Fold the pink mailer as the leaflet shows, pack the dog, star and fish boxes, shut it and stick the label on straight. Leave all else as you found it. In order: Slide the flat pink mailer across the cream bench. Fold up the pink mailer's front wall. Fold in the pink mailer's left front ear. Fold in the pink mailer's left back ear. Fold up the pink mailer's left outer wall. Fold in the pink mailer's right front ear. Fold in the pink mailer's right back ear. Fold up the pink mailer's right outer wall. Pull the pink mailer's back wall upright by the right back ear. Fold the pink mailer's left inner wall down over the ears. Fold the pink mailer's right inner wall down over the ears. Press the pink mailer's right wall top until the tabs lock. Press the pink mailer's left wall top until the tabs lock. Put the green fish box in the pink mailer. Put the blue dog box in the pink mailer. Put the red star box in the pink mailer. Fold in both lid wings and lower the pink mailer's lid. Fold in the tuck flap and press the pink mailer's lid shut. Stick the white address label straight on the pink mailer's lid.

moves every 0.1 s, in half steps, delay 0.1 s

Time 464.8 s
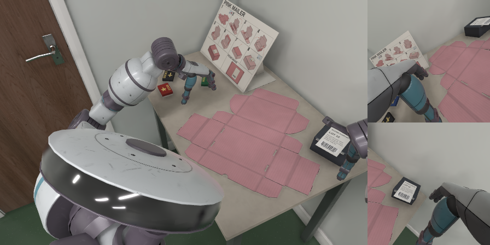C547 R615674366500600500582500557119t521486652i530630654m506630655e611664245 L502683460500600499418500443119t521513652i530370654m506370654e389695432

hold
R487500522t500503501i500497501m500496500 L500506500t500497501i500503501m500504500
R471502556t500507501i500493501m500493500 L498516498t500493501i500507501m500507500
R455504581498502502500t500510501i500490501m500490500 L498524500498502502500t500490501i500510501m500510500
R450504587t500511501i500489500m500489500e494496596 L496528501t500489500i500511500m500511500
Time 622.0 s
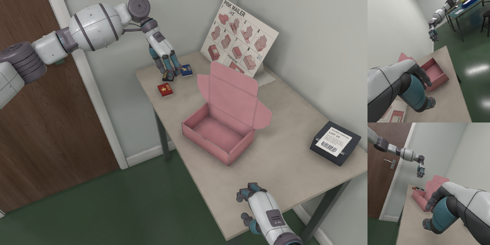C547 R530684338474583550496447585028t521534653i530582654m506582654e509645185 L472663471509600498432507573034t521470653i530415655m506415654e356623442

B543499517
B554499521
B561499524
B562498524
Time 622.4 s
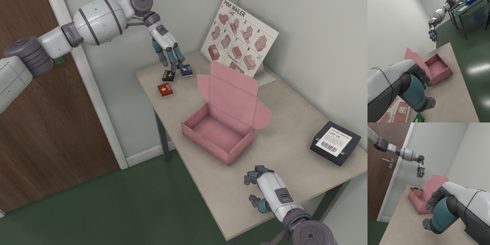C547 R540684355472583549492447585028t521534653i530582654m506582654e525645201 L476663485509600499428507569034t521470653i530415655m506415654e360623451

B558498522
B550499519
B538499515
B524499510
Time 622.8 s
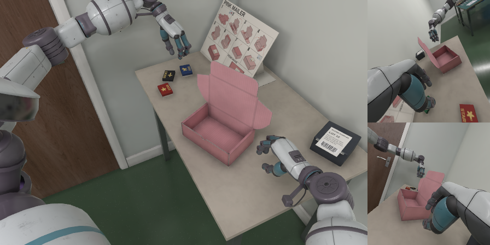C547 R554685382468583546487448584028t521534653i530582654m506582654e548645227 L481663508509600499424507565034t521470653i530415655m506415654e368623466

hold
hold
hold
hold
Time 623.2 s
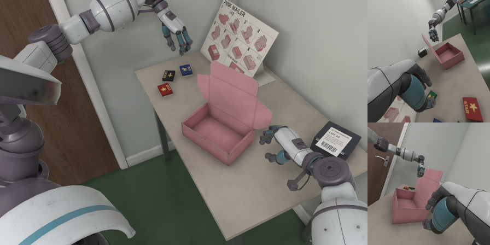C547 R556684389468583546485448584028t521534653i530582654m506582654e554645234 L482663514509600499423507563034t521470653i530415655m506415654e370623470

hold
hold
hold
hold
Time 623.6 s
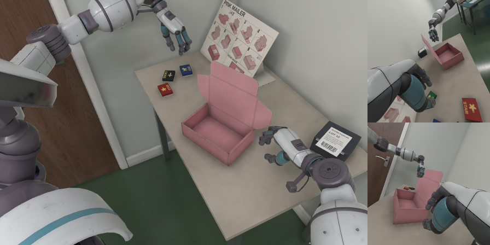C547 R556684389468583546486448584028t521534653i530582654m506582654e553645233 L481663513509600499423507563034t521470653i530415655m506415654e369623470

hold
hold
hold
Lt500502500i499496500m500502499
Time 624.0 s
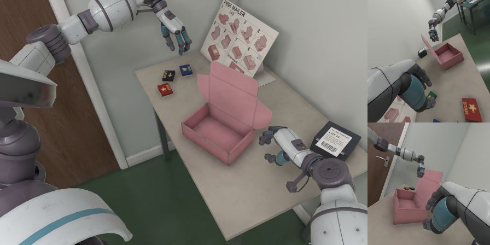C547 R556684388468583546485448584028t521534653i530582654m506582654e554645233 L481663513509600499423507563034t521470653i530415655m506415654e369623470

Lt500513502i498483502m501514490
Lt500529502i495469502m502526470
Lt500537499i493466499m502526452
Lt501531496i494472495m503516455
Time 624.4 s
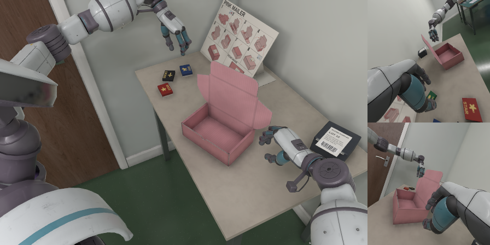C547 R556684388468583546485448584028t521534653i530582654m506582654e554645233 L481663513509600499423507563047t521482656i528398658m505429643e369623470

Lt500519496m502506473
Li498492497m500502489
Lm500501493
Lm500500495
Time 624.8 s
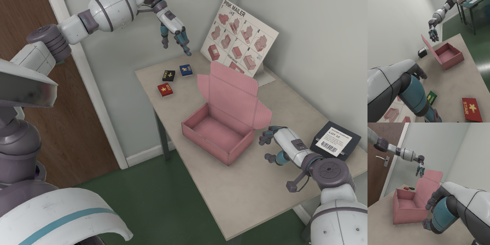C547 R556684388468583546485448584028t521534653i530582654m506582654e554645233 L481663513509600499423507563082t521513652i522375654m509446598e369623470

Lt500497501i499501500
L521520503500490502500t501491501i500504500
L552552506501476504500t501488501i500507500
L576580508499466506500t500487501i500507499
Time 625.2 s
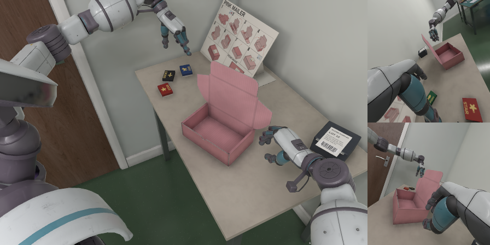C547 R556684388468583546485448584028t521534653i530582654m506582654e554645233 L482664514508600500421507562078t521511653i521379655m509446593e370624470

L583586511499464506500t500489500i500506498e552526495
L583586511499464506500t500494500i500506499e551522492
L581584509501462504500t500495500i500503500e554522493
L580584507501462504500t500499500i500502500
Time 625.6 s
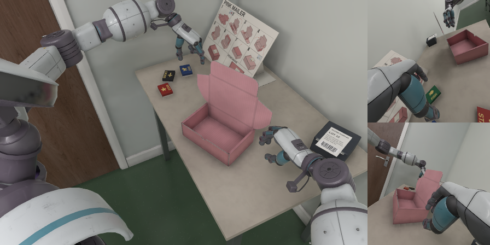C547 R556684388468583546486448584028t521534653i530582654m506582654e554645233 L498681515503600499409503541059t522496653i522388654m509446593e381629469

L580584507501462504500t500489500i501511500m500500498
L562566506503470504500t500498500i500502500m499500500
L531534503t500496500i500504500
Lt499502500i499497500m500500501
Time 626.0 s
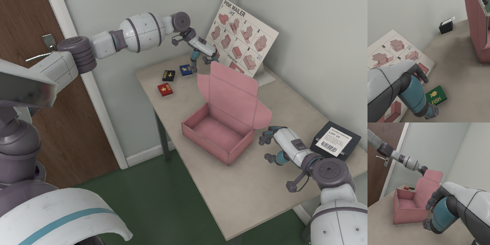C547 R556684388468583546486448584028t521534653i530582654m506582654e554645233 L513697516499600499401499517048t522489653i522396655m509446592e393634466

Lt500501500
hold
Li500499500
hold
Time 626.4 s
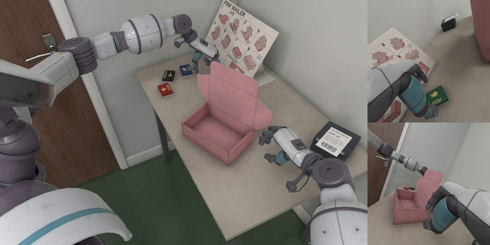C547 R556684388468583546485448584028t521534653i530582654m506582654e554645233 L514697517500600500401500515051t521491653i521393655m509446593e393634466

L504502499
hold
hold
hold
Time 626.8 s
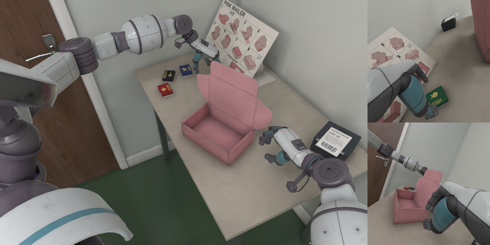C547 R556684388468583546485448584028t521534653i530582654m506582654e554645233 L515698517500600500401500515052t522491653i521393655m509446593e394634466

L500518502t500498500i500502500
L498538502t500495500i500505500
L498552502500498500500t500496500i500504500m500500499
L498548502t500499500i500501500m500499500
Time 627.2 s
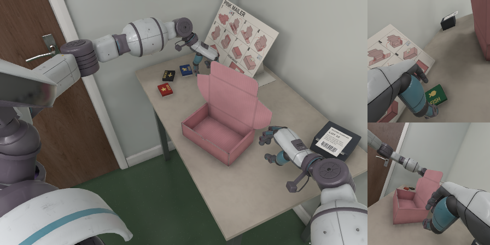C547 R556684388468583546485448584028t521534653i530582654m506582654e554645233 L514703517500600500401500515047t522489653i521396655m509446593e395636465

L500538500i500501500m500499500e506512497
L500528500t500496500i501505500m500500499
L500514500t500499500i500501500m500501500
Lt500497500i500503500
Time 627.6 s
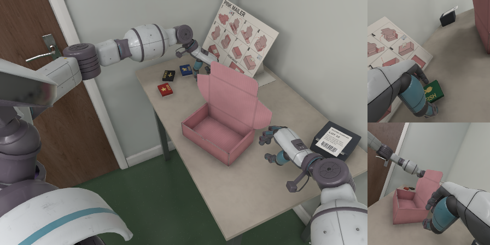C547 R556684388468583546485448584028t521534653i530582654m506582654e554645233 L514710517500600500401500514044t522487653i522399655m509445592e396640464

L500500500t499500500i500498500m500500501
Lt500499500i500502500
Lt500496500i500505500
Lt500495500i500505500
Li500505500
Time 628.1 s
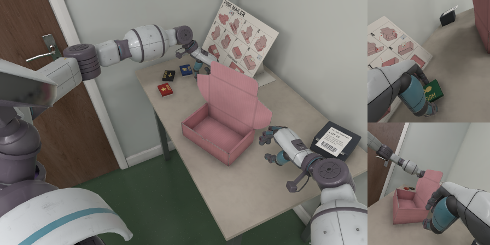C547 R556684388468583546485448584028t521534653i530582654m506582654e554645233 L514710517500600500401500514040t522484653i522402655m509446593e396640464

Lt500496500i500505500
Lt500496500i500505500
Lt500496500i500505500
Lt500501500i500501500
Lt500497499i500504499m500500499
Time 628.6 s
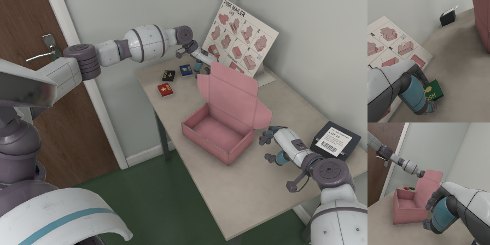C547 R556684388468583546485448584028t521534653i530582654m506582654e554645233 L514710517500600500401500514032t521479653i522408655m509446593e396640464

Lt501492499i501508499m500500496
L500498500t501488498i502511498
L500488500m500500496
L500474500t501488498i502512498m500500496
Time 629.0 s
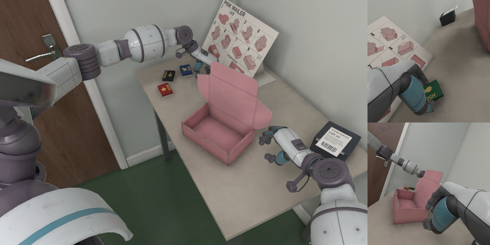C547 R556684388468583546485448584028t521534653i530582654m506582654e554645233 L514710517500600500401500514031t522478653i522409654m509446590e396640464

L500454500m500500496
L495440497t501488499i501512498m500500496
L473426484500504500500m500500496e452462516
L446418468500506498500
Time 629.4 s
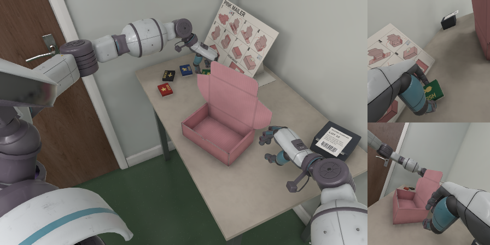C547 R556684388468583546486448584028t521534653i530582654m506582654e554645233 L514700517500600500401500514030t522478653i522409654m509445585e394637465

L430418457500508498500m500500496
L425422450500508498500
L428428443498510498500e402470506
L427434439498510498500m500499498e403470502
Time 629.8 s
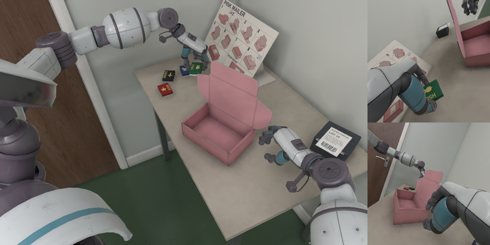C547 R556684388468583546485447584028t521534653i530582654m506582654e554645233 L500684508501600502402501520030t522478653i522409654m509445581e374629469

L430440431498512498500e408476497
L429448425498512498500e410480493
L433456416498514498500e415480490
L438464409498514498500
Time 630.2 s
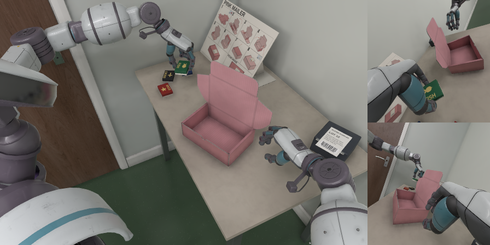C547 R556684388468583546486447584028t521534653i530582654m506582654e554645233 L485672493503600502404503527031t522478653i522409654m509444579e354624468

L453470400498518500500
L468478394498520500500
L494488390496522501500
L518494390496522501500e515500504
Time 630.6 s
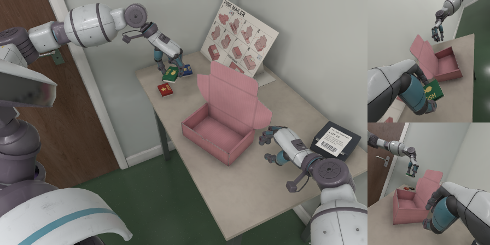C547 R556684388468583546485447584028t521534653i530582654m506582654e554645233 L476666473505600502408504539031t522478653i522410654m509444579e341622466

L548504397498524502500e551500512
L567510406498524502500e578506516
L582518418498520502500e594514515
L587526427498518502500e603514511
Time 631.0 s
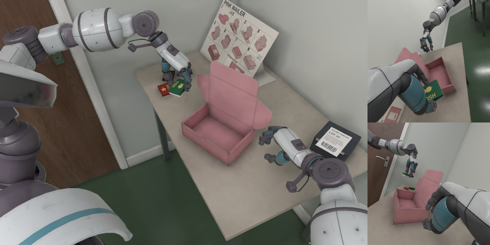C547 R556684388468583546485448584028t521534653i530582654m506582654e554645233 L486667452504600500416503554031t522478653i522409654m509444579e349622468

L588536433498518502500
L585542437498516502500
L581554440500514502500e597526496
L577560441500512502500e590528491
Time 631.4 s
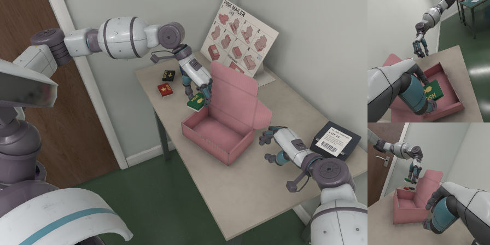C547 R556684388468583546485448584028t521534653i530582654m506582654e554645233 L504675438501600499423501563031t522478653i522409654m509444579e371626469

L571568442500512502500e585532488
L564568447502510500500e577532485
L539546467502506500500
L514516488
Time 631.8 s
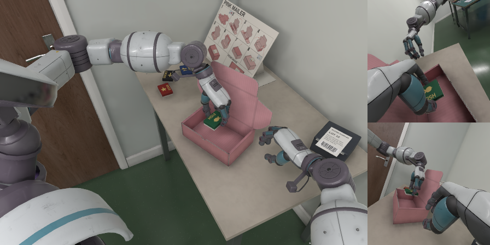C547 R556684388468583546485448584028t521534653i530582654m506582654e554645233 L518688426499600500428500569031t522478653i522409654m509444579e389633467

hold
hold
hold
hold
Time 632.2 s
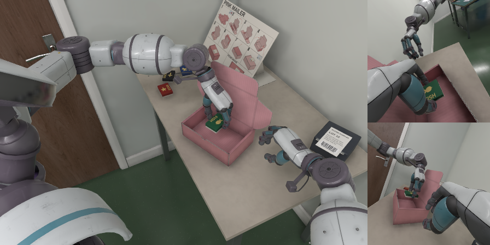C547 R556684388468583546485448584028t521534653i530582654m506582654e554645233 L518689426500600500428500570031t522478653i522409654m509444579e391634466

hold
L498498500
hold
hold
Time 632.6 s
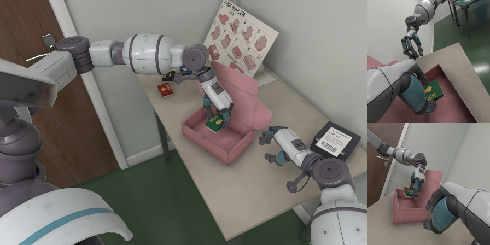C547 R556684388468583546485448584028t521534653i530582654m506582654e554645233 L518689426500600500428500569031t522478653i522409654m509444579e391634466

hold
L503528506
L504558510
L503584508e501538492
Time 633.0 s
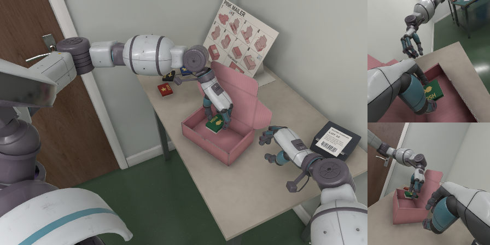C547 R556684388468583546485448584028t521534653i530582654m506582654e554645233 L519692427500600500428500569031t522478653i522409654m509444579e391634466

L503584504e501536492
L500568500e499528494
L500544498t500491499i501509499
L500518500t500497500i500503500
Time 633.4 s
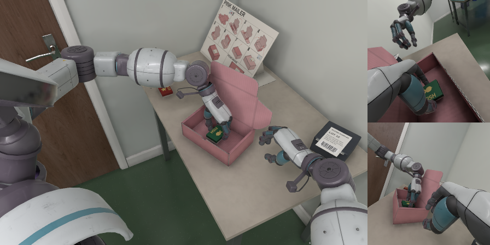C547 R556684388468583546486448584028t521534653i530582654m506582654e554645233 L519708427500600500428500569031t522478653i522409654m509444579e392642464

Lt500501500i500499500
L500500500
Lt500501500i500499500
Lt500501500
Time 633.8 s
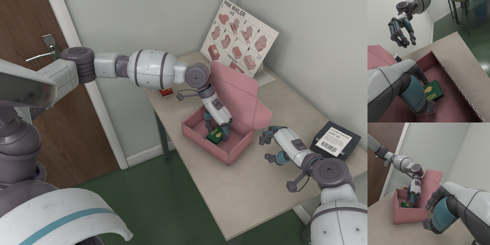C547 R556684388468583546485448584028t521534653i530582654m506582654e554645233 L519709427500600500428500569034t521480653i522408655m509444579e392643464

Lt500503500i500497500
Lt500506500i500493500m500501504
Lt500504500m500501508
Lt500502500m500502509
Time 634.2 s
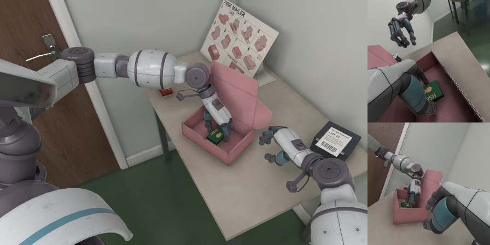C547 R556684388468583546485448584028t521534653i530582654m506582654e554645233 L519709427500600500428500569039t521484653i522403655m509445581e392643464

Lm500500509
Lm500500506
L500496500m500499504
L500472500
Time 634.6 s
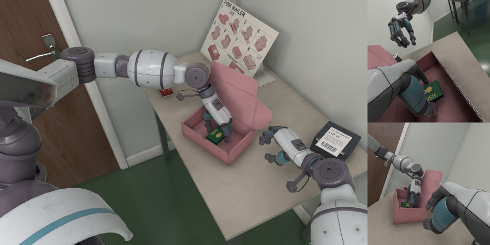C547 R556684388468583546485448584028t521534653i530582654m506582654e554645233 L519709427500600500428500569041t521485653i522400655m509446591e392643464

L500442500
L500412500e498456511
L494400501500496500500t500501500i500498500e492450511
L470406513500484500500t500505500i500494500e458450515
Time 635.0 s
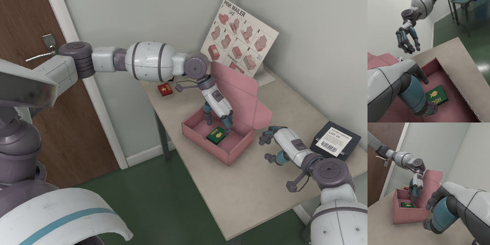C547 R556684388468583546485448584028t521534653i530582654m506582654e554645233 L519696427500600500428500569041t521485653i522400655m509445592e391638465

L443422526500470500500t500508500i500491500e422450519
L427434534500462500500t500511500i500489500
L423440537500462500500t500512500i500489500
L427446538500462500500t500511500i500490500
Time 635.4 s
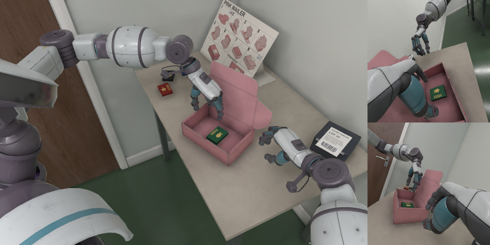C547 R556684388468583546485448584028t521534653i530582654m506582654e554645233 L507680433500600501415500552056t521493653i522390655m509445592e378628469

L430454542500460502500
L432462544500460502500e414468496
L437464547502462502500e418470493
L439468549502462502500e428474492
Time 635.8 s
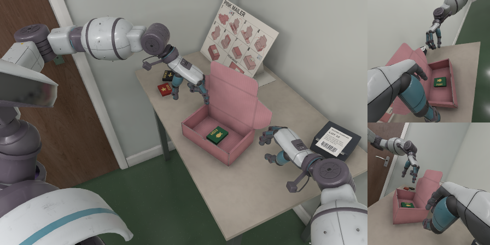C547 R556684388468583546486447584028t521534653i530582654m506582654e554645233 L493671442499600501403499526069t521503653i522382655m509445592e359622469

L443478550500462502500e436480490
L448484553500462502500
L455484556502462502500
L459490557503460504500
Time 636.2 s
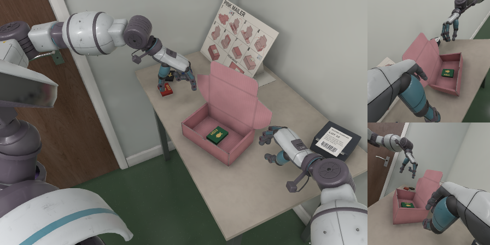C547 R556684388468583546486448584028t521534653i530582654m506582654e554645233 L481666452498600502400498499069t521503653i522382655m509445592e344617467

L465496558501460504500
L470502562500462502500
L476506563500462502500e483494495
L481508566502462502500e491494497
